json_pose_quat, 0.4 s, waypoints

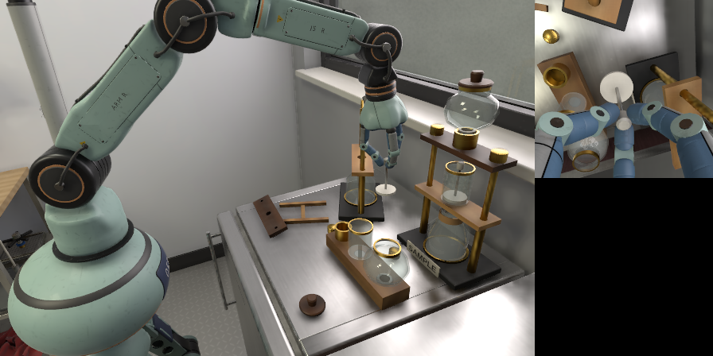R 634 -135 226, 13 -4 -99, 71 -69 13, 8, tips 0 -13 146, 10 6 146, -9 6 146. Base. Camera 197 -715 589, 23 85 -48, 94 -32 -11
{"arm": {"position": [0.634, -0.135, 0.226], "rotation": [0.045, 0.918, 0.391, 0.054], "gripper": 0.008, "thumb": [0.000, -0.013, 0.146], "index": [0.010, 0.006, 0.146], "middle": [-0.009, 0.006, 0.146]}, "base": [0.000, 0.000, 0.000]}

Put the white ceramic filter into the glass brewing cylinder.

{"arm": {"position": [0.559, -0.177, 0.226], "rotation": [0.036, 0.848, 0.526, 0.059], "gripper": 0.000, "thumb": [0.000, -0.003, 0.141], "index": [-0.004, -0.001, 0.138], "middle": [0.004, -0.003, 0.138]}}
